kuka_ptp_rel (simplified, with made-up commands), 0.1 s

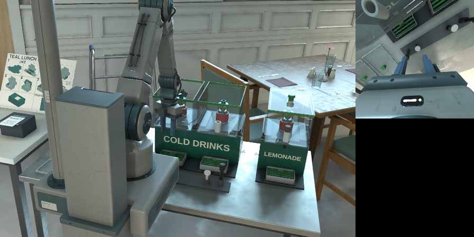R joints -1 33 1 124 0 23 25, 473 15 916, 0 0 -100, -38 -92 0, 42. Torso joints 598. Base. Camera -857 -427 1620, 87 26 -42, 30 -95 3

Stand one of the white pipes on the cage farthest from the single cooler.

PTP_REL {A1 -0.37, A2 3.20, A3 -0.34, A4 0.47, A5 0.48, A6 -3.67, A7 0.61}
